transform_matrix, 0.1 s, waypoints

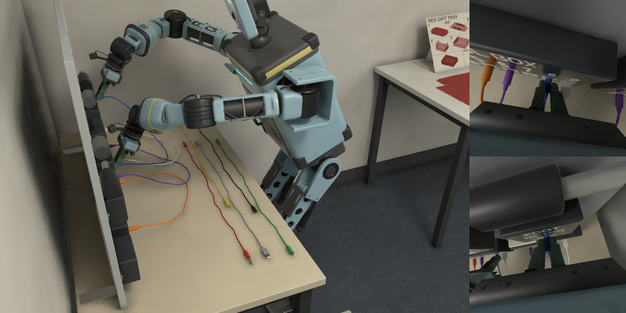R 650 -303 254, 57 0 -82, 0 -100 0, 11. L 648 -54 84, 56 1 -83, 0 -100 -1, 12. Base. Camera 720 1458 1007, -28 -80 -53, -94 35 -3
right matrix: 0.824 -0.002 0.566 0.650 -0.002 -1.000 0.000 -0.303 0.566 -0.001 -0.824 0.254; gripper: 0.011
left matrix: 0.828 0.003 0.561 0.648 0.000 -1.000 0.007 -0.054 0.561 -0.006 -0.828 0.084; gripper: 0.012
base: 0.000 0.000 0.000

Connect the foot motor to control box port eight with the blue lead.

right matrix: 0.812 -0.007 0.584 0.657 -0.011 -1.000 0.002 -0.303 0.584 -0.008 -0.812 0.254; gripper: 0.022
left matrix: 0.819 -0.004 0.574 0.655 -0.001 -1.000 -0.006 -0.055 0.574 0.005 -0.819 0.084; gripper: 0.023
